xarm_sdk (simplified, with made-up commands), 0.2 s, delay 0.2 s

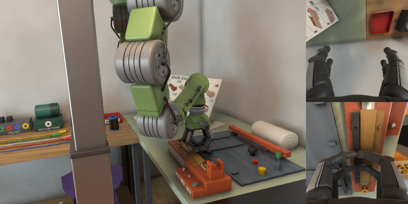R 282 10 64, 0 0 -100, -100 2 0, 0, tips 19 -8 131, 18 6 131, -18 7 131, -18 -7 132. L 184 770 329, 5 25 -97, -99 12 -2, 126, tips 18 74 147, 18 -74 147, -18 -74 147, -18 74 147. Base. Camera -116 -852 472, 25 94 -22, 96 -27 -6
right.set_servo_cartesian([281.6, 10.4, 63.6, -179.8, -0.1, -91.1])
right.set_gripper_position(0)
right.move_thumb(18.6, -7.5, 131.4)
right.move_index(18.4, 6.0, 131.0)
right.move_middle(-18.4, 6.6, 131.5)
right.move_ring(-18.4, -6.6, 131.9)
left.set_servo_cartesian([184.2, 770.1, 328.7, -179.1, 14.9, -96.9])
left.set_gripper_position(850)
left.move_thumb(18.4, 74.0, 146.6)
left.move_index(18.4, -74.1, 146.5)
left.move_middle(-18.4, -74.1, 146.5)
left.move_ring(-18.4, 74.1, 146.5)
base.move(0.0, 0.0, 0.0)

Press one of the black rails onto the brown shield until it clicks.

right.set_servo_cartesian([281.5, 10.3, 51.7, -179.8, -0.1, -91.1])
right.move_thumb(18.6, -4.1, 129.2)
right.move_index(18.4, 1.4, 128.5)
right.move_middle(-18.4, 0.6, 128.5)
right.move_ring(-18.4, -0.2, 128.3)
left.set_servo_cartesian([184.1, 770.0, 328.8, -179.1, 14.9, -96.9])
base.move(-0.1, 0.0, 0.0)
